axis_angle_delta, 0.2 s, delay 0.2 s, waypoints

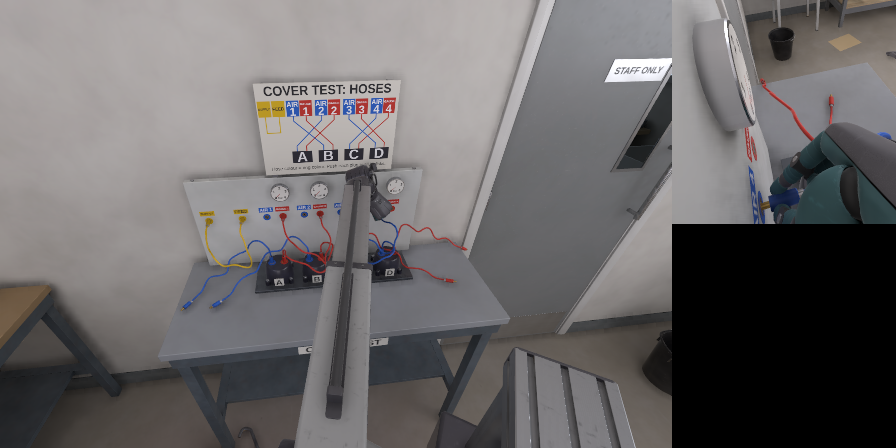R 265 -847 1077, 35 -54 -76, -92 -3 -40, 0, tips 9 43 120, 21 61 122, 7 32 70, -8 29 64, -17 29 64. Base. Head -64 35. Camera -10 90 1696, 35 -74 -58, -90 -43 0

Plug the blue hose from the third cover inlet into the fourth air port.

position: 0.6 -0.3 -0.1; rotation: -0.99 -0.01 -0.13 0.4; gripper: 0.0; thumb: 0.9 1.6 -0.7; index: -0.2 -1.9 -0.7; middle: 0.0 0.0 0.1; ring: 0.0 -0.1 0.0; little: 0.2 0.1 0.1
base: 0.0 0.0 0.0
head: 0.2 0.1
